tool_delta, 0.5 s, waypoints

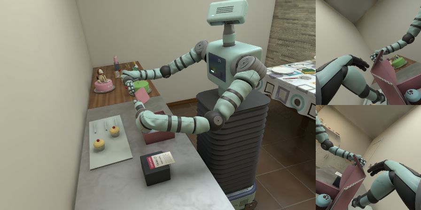R -189 487 1082, 28 69 -67, -4 -69 -72, 72, tips 13 -3 104, 18 82 105, 4 82 105. L -128 487 868, -10 69 72, 41 69 -60, 72, tips 13 3 104, 17 -82 105, 3 -82 105. Base. Camera 713, -4 47 88, 100 9 0

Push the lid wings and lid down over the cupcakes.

R524502526487497528501t500500500i500500500m500500500 L524498527513497472499t500500500i500500500m500500500 B500500500
